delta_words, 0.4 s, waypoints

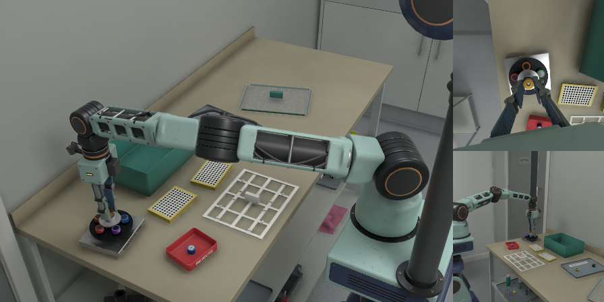R -334 939 1050, 0 100 1, 25 0 97, 24. Base. Camera 1035, -1 59 81, 100 3 0

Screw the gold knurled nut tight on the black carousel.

R right 0 open 15 B500500500
